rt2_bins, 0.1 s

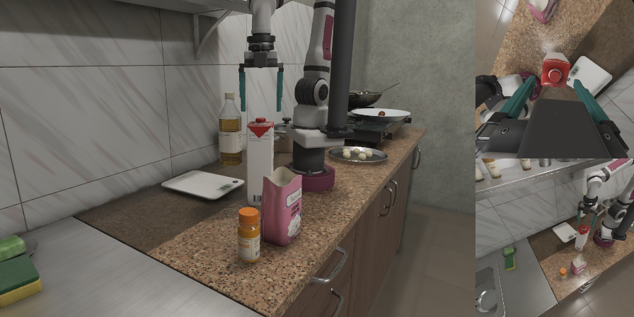R 182 120 1066, 0 0 -100, 96 -26 0, 80. Camera 361 928 1168, -14 -95 -28, -99 15 -2

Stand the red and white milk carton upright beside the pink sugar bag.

0 128 128 125 128 128 125 0
